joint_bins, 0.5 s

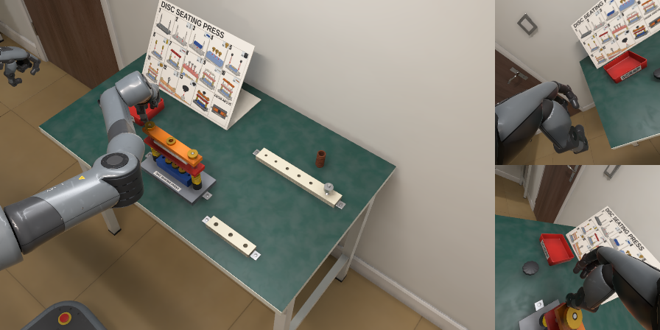R joints 77 24 -84 72 66 -41 32, 668 100 182, -1 0 -100, 74 67 -1, 42, tips 17 20 124, 26 78 125, 6 78 125, -13 40 67. L joints -20 72 6 119 45 -57 43, 492 470 204, 0 -1 -100, -97 -26 0, 19, tips 17 -22 108, 26 -70 109, 6 -44 75, -13 -40 67. Torso joints 730. Base. Camera 142 -817 1222, 45 42 -79, 69 -72 0

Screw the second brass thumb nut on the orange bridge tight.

123 159 123 167 115 130 143 120 128 124 129 128 128 128 128 128 128 128 128 128 130 128 126 126 128 129 127 50 128 128 128 128 128 128 128 128 128 128 128 128 129 128 128 128
